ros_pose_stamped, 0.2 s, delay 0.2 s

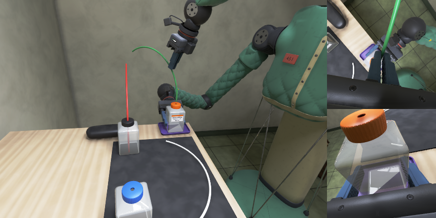R 679 -101 37, 15 93 -34, 99 -16 0, 70. L 693 -136 277, 19 -36 -91, -88 -47 0, 5. Camera 982 494 420, -35 -83 -43, -93 36 5
right_pose: {position: {x: 0.6787, y: -0.1015, z: 0.0373}, orientation: {x: -0.623, y: -0.529, z: -0.438, w: 0.374}}
right_gripper: {position: 0.0695}
left_pose: {position: {x: 0.6929, y: -0.1362, z: 0.2773}, orientation: {x: 0.838, y: -0.504, z: 0.180, w: 0.107}}
left_gripper: {position: 0.0048}

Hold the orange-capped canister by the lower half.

right_pose: {position: {x: 0.6787, y: -0.1016, z: 0.0370}, orientation: {x: -0.623, y: -0.530, z: -0.437, w: 0.374}}
right_gripper: {position: 0.0595}
left_pose: {position: {x: 0.6930, y: -0.1360, z: 0.2639}, orientation: {x: 0.838, y: -0.504, z: 0.180, w: 0.107}}
left_gripper: {position: 0.0000}
